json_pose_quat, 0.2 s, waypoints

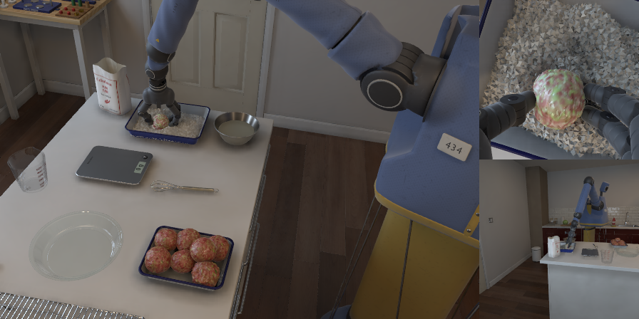R 63 -1020 951, -20 -17 -97, -64 77 0, 53, tips 0 -38 176, 15 38 178, -15 38 178. Base. Camera 1088 -60 1890, -67 -40 -62, -55 83 6
{"arm": {"position": [0.063, -1.020, 0.951], "rotation": [0.123, 0.339, -0.932, 0.047], "gripper": 0.053, "thumb": [0.000, -0.038, 0.176], "index": [0.015, 0.038, 0.178], "middle": [-0.015, 0.038, 0.178]}, "base": [0.000, 0.000, 0.000]}

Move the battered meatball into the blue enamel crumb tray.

{"arm": {"position": [0.057, -1.016, 0.951], "rotation": [0.016, 0.342, -0.940, 0.007], "gripper": 0.038, "thumb": [0.000, -0.034, 0.175], "index": [0.015, 0.035, 0.177], "middle": [-0.015, 0.036, 0.177]}}
